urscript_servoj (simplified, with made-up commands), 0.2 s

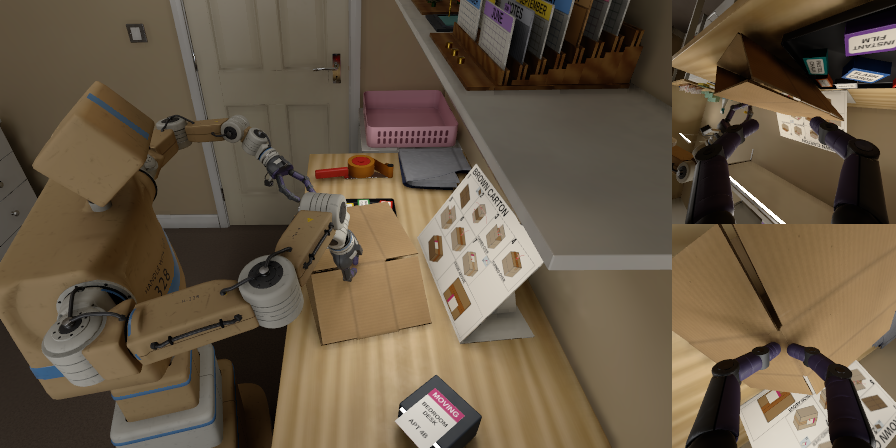R joints 100 5 -85 65 -69 -1 90, 540 -2 141, 32 38 -87, 40 77 49, 6, tips 0 -12 144, 0 11 144. L joints 62 79 -55 107 -39 23 -3, 468 303 178, 50 -73 -47, 73 65 -23, 60, tips 0 39 146, 0 -38 147. Torso joints 423. Base. Camera 316 -777 872, 18 78 -60, 97 -24 -2
right: servoj([1.7491, 0.0893, -1.4833, 1.1349, -1.2025, -0.0159, 1.5702])
right: rq_move(242)
right: set_thumb([0.000, -0.012, 0.144])
right: set_index([0.000, 0.011, 0.144])
left: servoj([1.0858, 1.3774, -0.9683, 1.8622, -0.6770, 0.4092, -0.0584])
left: rq_move(134)
left: set_thumb([0.000, 0.039, 0.146])
left: set_index([0.000, -0.038, 0.147])
set_torso([0.423])
set_base([0.000, 0.000, 0.0000])

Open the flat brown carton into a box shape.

right: servoj([1.7425, 0.0698, -1.4942, 1.1142, -1.1967, -0.0218, 1.5699])
right: rq_move(220)
right: set_thumb([0.000, -0.017, 0.146])
right: set_index([0.000, 0.016, 0.147])
left: servoj([1.0170, 1.4084, -1.0509, 1.8214, -0.4281, 0.5090, 0.2738])
set_base([0.000, 0.000, 0.0004])
